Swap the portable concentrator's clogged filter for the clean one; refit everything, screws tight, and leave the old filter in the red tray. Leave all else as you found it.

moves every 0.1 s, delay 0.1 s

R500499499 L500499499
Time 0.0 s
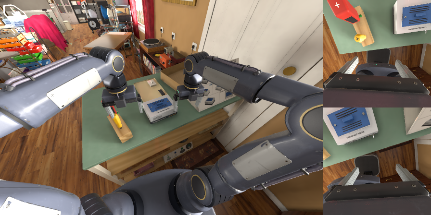C548 R533602344500600500597500524110e573535277 L465592325500600500597500524110e432532253

R500497499 L500497499
R500492499e500492500 L500492499e500492500
R500484499e500484500 L500484498e500484500
R500477498e500479500 L500478498e500479500
R500473498e500479500 L499473499e500479500
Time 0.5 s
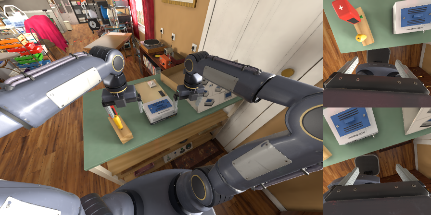C548 R533601344500600500597500524110e573535277 L465591325500600500597500524110e432532253

R500475499e500479500 L499475499e500479500
R499478500e500479501 L500478499e500479500
R499479499e500480501 L500479499e500480500
R500478499e500479500 L500478499e500479500
R500478499e500478500 L500479499e500479500
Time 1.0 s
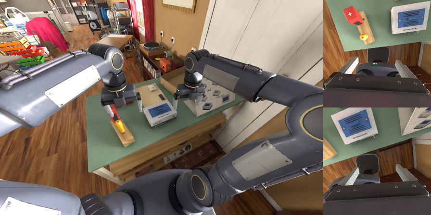C548 R533600344500600500597500524110e573535277 L465590325500600500597500524110e432532253

R500480499e500479500 L500480499e500479500
R500479499e500479500 L500479499e500479500
R500479499e500479500 L500480499e500479500
R500484498e500479501 L500484498e500479500
R500492498e500486501 L499492498e500486500
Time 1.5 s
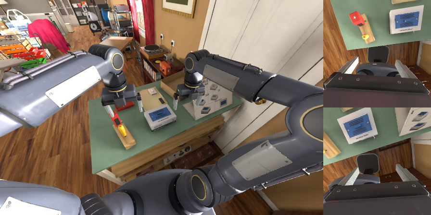C548 R533601344500600500597500524110e573535277 L465591325500600500597500524110e432532254

hold
hold
hold
hold
B500498501
L500499499 B502491507
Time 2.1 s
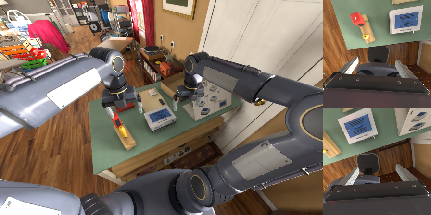C548 R534602344500600500597500524110e573535277 L465592325500600500597500524110e433532253

B505479518
B508466529
B511454538
B513446545
B515442550
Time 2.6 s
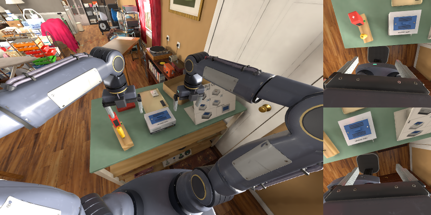C548 R534602344500600500597500524110e575535280 L465592325500600500597500524110e436532254

B516440552
B515441551
B514442547
B512449541
B510460532
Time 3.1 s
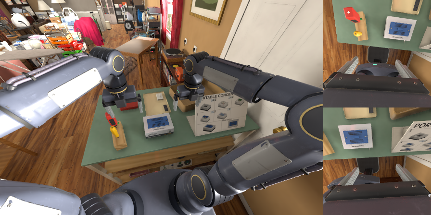C547 R535602346500600500597500524110e576535283 L466591327500600500597500524110e437532258

B506473523
B503487512
hold
hold
hold
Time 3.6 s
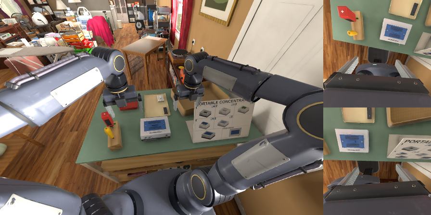C547 R534602346500600500597500524110e574535280 L465592327500600500597500524110e435532257

hold
hold
hold
hold
R507505500500500500460 L490506508500499500464
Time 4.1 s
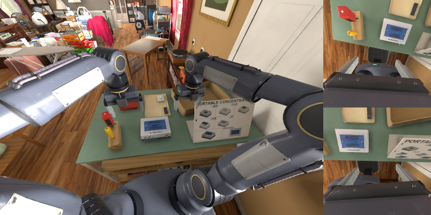C547 R535602346500600500597500524110e574535280 L466592327500600500597500524110e435532258

R513510497500500500460 L479512514
R519515495500500500460 L469518519500498500500
R522517494500500500460 L463520523500498500500
R524518493500500500464 L458522525500497500500
R524518493 L458523525
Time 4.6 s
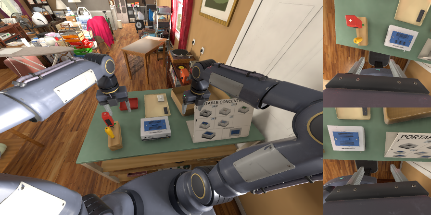C547 R544609342500600500597500524065e575535274 L449600336500600500596500527074e433534262

R524517493 L459523525500498500500
R524517493 L459522525500497501500
R524518493 L458522525500497501500
R523518493 L459521524500498500500
R521516493 L464519522500498500500
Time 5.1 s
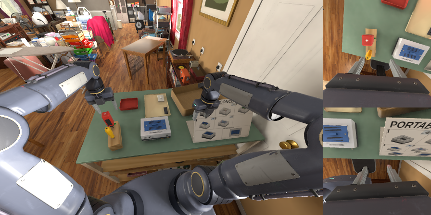C547 R557618338500600500597500524057e576535268 L426612349500600499595500531074e430538274

R517513495 L472516518
R514510497 L481511512501499501500
R510507498 L489508508501499501500
R505504499 L495509505
R502502501 L499513503
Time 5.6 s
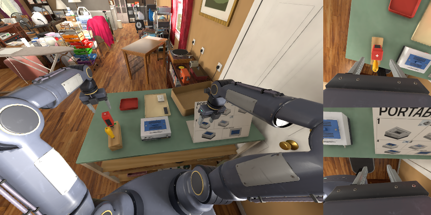C547 R562622335500600500597500524057e576535266 L416618354500600500594500533074e428542280

L501512502
L501508501
L501504501
hold
L501501502
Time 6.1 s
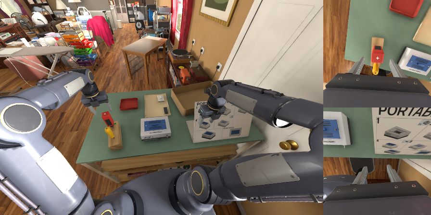C547 R562622335500600500597500524057e576535266 L416621354500600500594500533074e428542281

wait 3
R502502502 L501501502
R502502503 L502502503
R502502503
hold
hold
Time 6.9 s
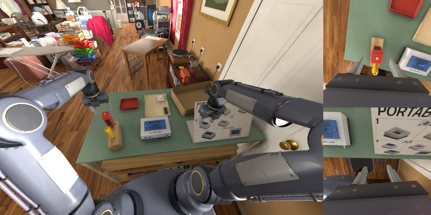C547 R563623336500600500597500524057e576535266 L417622354500600500594500533074e428542281

L501505502
L501512502
L501525501499500499500
L501535501
L501540501500500500500
L501540501
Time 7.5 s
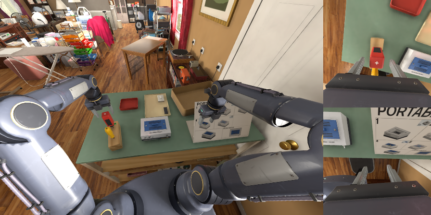C547 R563623336500600500597500524057e576535266 L417633354501600499594500533074e427545286

L501532501
L501523502
L501514502
L501508501
L501504501
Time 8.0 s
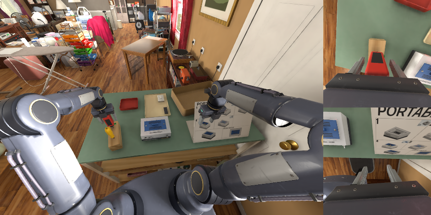C547 R563623336500600500597500524057e576535266 L417646354500600500594500533074e427548290

hold
hold
L501501502500500500460
L501501502500500500460
L501501501500500500460
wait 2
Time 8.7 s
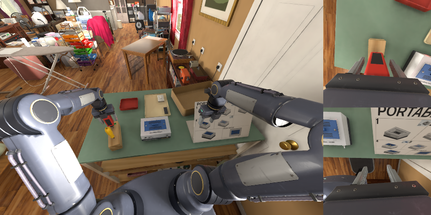C547 R563623336500600500597500524057e576535266 L417647354500600500594500533061e427548290

L500500502500500500467
hold
hold
L502500502500500500500
hold
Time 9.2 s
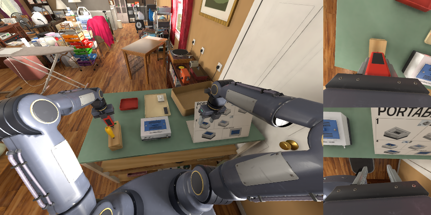C547 R563623336500600500597500524057e576535266 L417647354500600500594500533042e427548290

hold
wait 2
L501488502
L501473502
L501459502
L501451501
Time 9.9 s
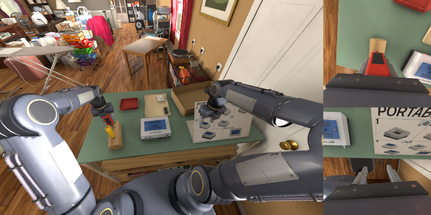C547 R563623336500600500597500524057e576535266 L417639354500600500594500533042e428545286

L506449502500499500500
L513456502499497500500
L529473504499494500500
L544490505500491500500
L552499505500489500500
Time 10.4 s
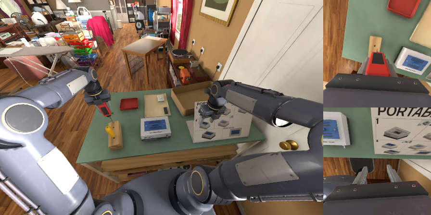C547 R563623336500600500597500524057e576535266 L426619355500600500592500539042e432541281

L552500504500489500500
L553500504500489500500
L553500505500489500500
L552500505500489499500
L553500505500489499500
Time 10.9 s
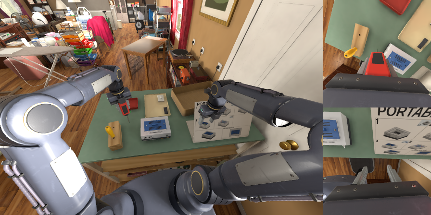C547 R563623336500600500597500524057e576535266 L453618357500600500582500557042e444541284

L552500505500490500500
L552500505500490500500
L553500505500489500500
L554499505500489500500
L552500505500489500500
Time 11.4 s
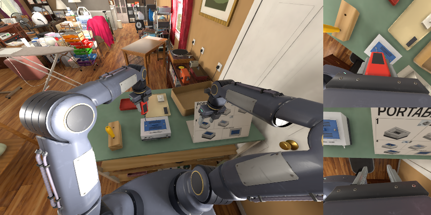C547 R563623336500600500597500524057e575535266 L481618358500600500569500573042e458544288

L552500505500489499500
L545500504500491499500
L536500504500493500500
L525500504500495500500
L515501503500497500500
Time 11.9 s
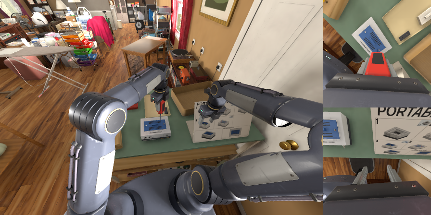C547 R562623336500600500597500524057e575535266 L504618360500600500556500583042e471550292

L507505502
L503508502
L502509502
L501506502
L501503501
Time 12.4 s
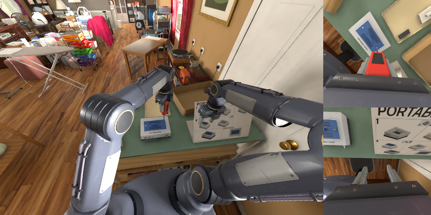C547 R562623336500600500597500524057e575535266 L507621360501600500554500584042e472551293

hold
L501500502
hold
L501501502
L501505502
L501509502
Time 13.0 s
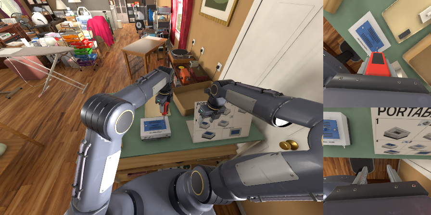C547 R563623336500600500597500524057e575535266 L507622360501600500554500584042e473551293

L501509502
L501506502
hold
hold
hold
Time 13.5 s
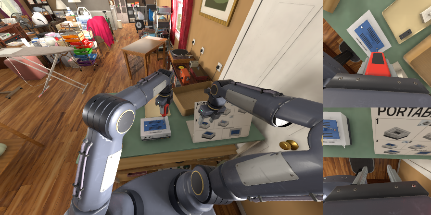C547 R563623336500600500597500524057e575535266 L507625360501600500554500584042e473551294

L501501502
L502504502
L502507502
L501508502
L501507502
L501508502
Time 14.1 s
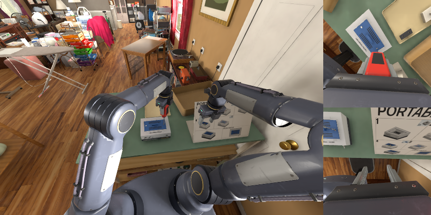C547 R563623336500600500597500524057e575535266 L507627360500600500554500584042e473552294

L501509502
hold
L501510502
hold
hold
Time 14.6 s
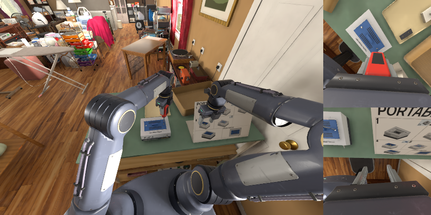C547 R563623336500600500597500524057e575535267 L507627361500600500554500584042e473552295

hold
L501510502
hold
L501509502
hold
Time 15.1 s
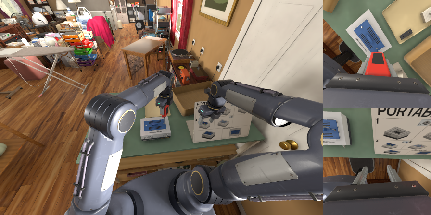C547 R563623336500600500597500524057e575535267 L507627361500600500554500584042e473552295

hold
hold
hold
hold
hold
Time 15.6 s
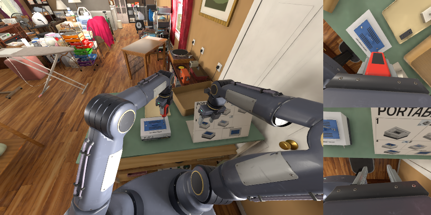C547 R563623336500600500597500524057e575535267 L507627361500600500554500584042e473552295

L501509502
hold
hold
hold
hold
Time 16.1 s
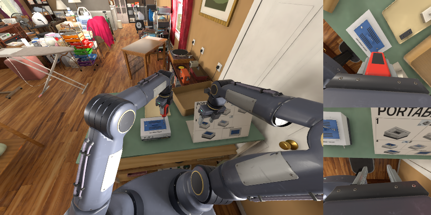C547 R563623336500600500597500524057e575535267 L507627361500600500554500584042e473552295

hold
hold
L501509502
hold
hold
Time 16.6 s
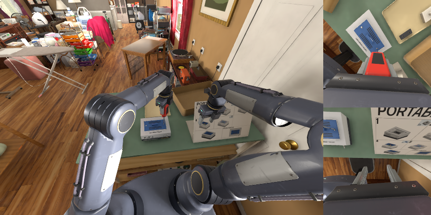C547 R563623336500600500597500524057e575535267 L507627361500600500554500584042e473552295

L501504502
L501498502
L501491502
L501484501
L496485500
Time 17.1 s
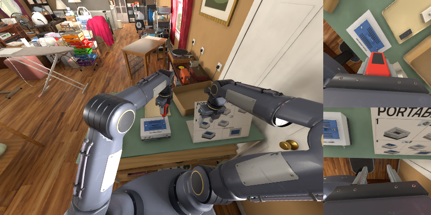C547 R563623336500600500597500524057e575535266 L507624360501600500554500584042e473551293

L488490500
L473496499
L460499497
L453500496
L455500495499500501500
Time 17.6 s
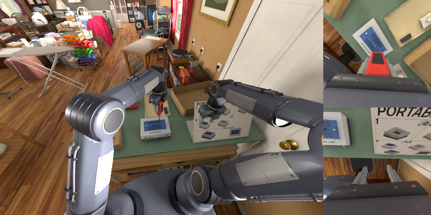C547 R562623336500600500597500524057e575535266 L493620358501600500554499584042e463545289

L462501496
L469501498
L479500499
L488501500
L495503501500500500500
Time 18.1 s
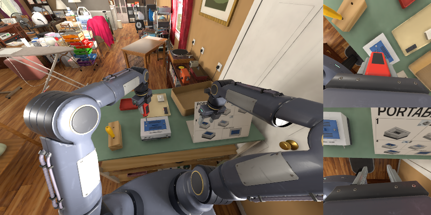C547 R563623336500600500597500524057e576535266 L476621356500600500554500584042e455542286

L499505501
L501504502
L501503502
hold
hold
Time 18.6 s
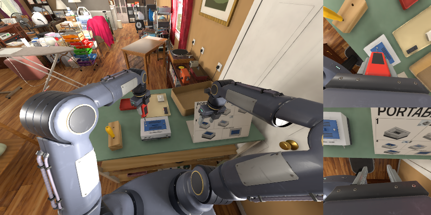C547 R563623336500600500597500524057e575535266 L475622356500600500554500584042e455542286

hold
L501505501
L501509501
L501508501
L501505502
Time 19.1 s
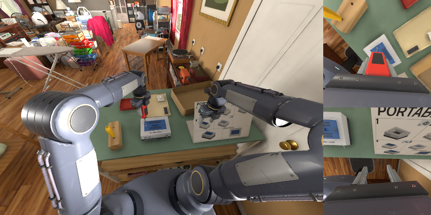C547 R563623336500600500597500524057e575535266 L475625356500600500554500584042e455543287

hold
hold
hold
L501502502
L500505502501500500500
L500507502
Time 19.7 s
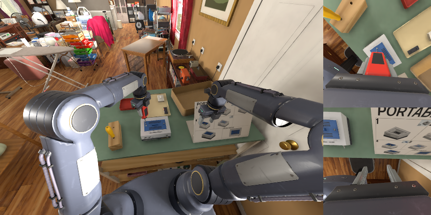C547 R563623336500600500597500524057e575535266 L475627356500600500554500584042e455543287

L500506502
L501507502
L501508502
L501509502
hold
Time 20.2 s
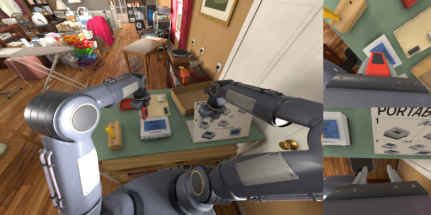C547 R563623336500600500597500524057e575535267 L475627356500600500554500584042e455543288

hold
hold
hold
hold
L500509502
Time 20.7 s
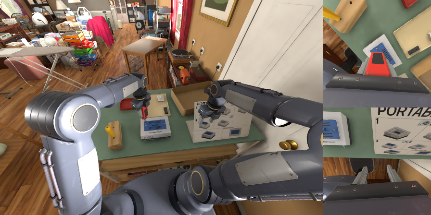C547 R563623336500600500597500524057e575535267 L475627356500600500554500584042e455543288

hold
L500509502
L501509502
hold
L501509502
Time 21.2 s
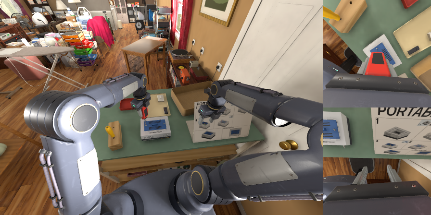C547 R563623336500600500597500524057e575535267 L475627356500600500554500584042e455543288

hold
hold
hold
L500509502
hold
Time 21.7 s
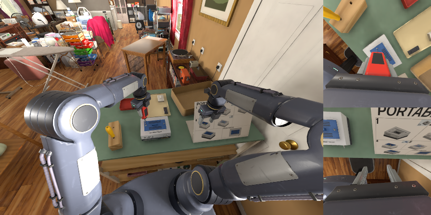C547 R563623336500600500597500524057e575535267 L475627356500600500554500584042e455543288

hold
L501509502
hold
hold
hold
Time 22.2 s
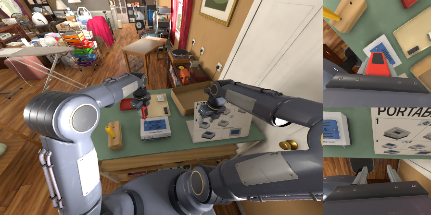C547 R563623336500600500597500524057e575535267 L475626356500600500554500584042e455543288

L500509502
hold
hold
L501508502
hold
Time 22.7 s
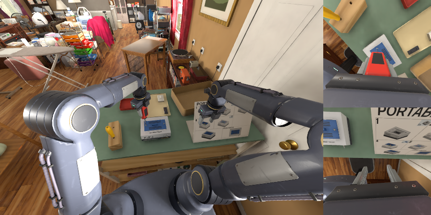C547 R563623336500600500597500524057e575535267 L475626356500600500554500584042e455543288

hold
hold
L500503502
R499502503 L500497502
R488506506500501500500 L501490502
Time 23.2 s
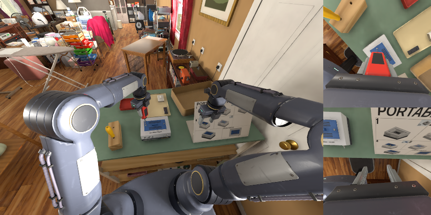C547 R562623336500600500597500524057e575535267 L475626356500600500554500584042e455543287

R475510509 L501483501
R462515513500502501500 L498480497
R453519517 L494480492
R449521518500502500500 L484486479499502500500
R449520518500503500500 L474495467499504500500
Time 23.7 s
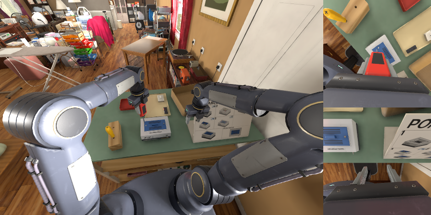C547 R542630343500600500598500521057e574536283 L471617351500600500555499584042e451539280

R448519518 L469499461500504500500
R448520518500502501500 L468500459500504501500
R449520518500503501500 L469500460499504501500
R450520518 L470500460499504500500
R450519518500502500500 L469500461499503500500
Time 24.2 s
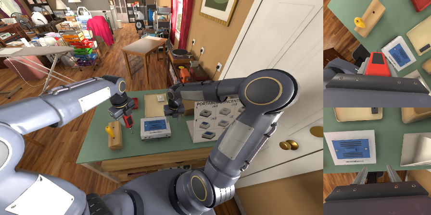C547 R514640351500600500599500516057e563541306 L455617329500600501561499579042e437533260

R451519518500502500500 L468500461499503500500
R456517516501502501500 L472500464499503500500
R465514513501502501500 L478500471499503501500
R477510509 L484500479500502501500
R487509507 L489500487500502500500
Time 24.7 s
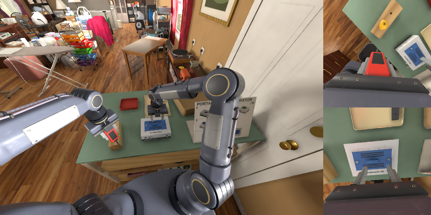C547 R493648358500600500599500513057e548548320 L441617312500600501565499576042e425534241

R495513504 L495500494499501500500
R499518503
R501517502
R501512501
hold
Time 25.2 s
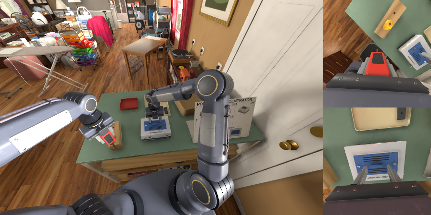C547 R492654359500600500599500513057e545551323 L440617310500600500566500575042e424534239

R501503501
hold
hold
R500504500
R499507498499500500500
R499511499
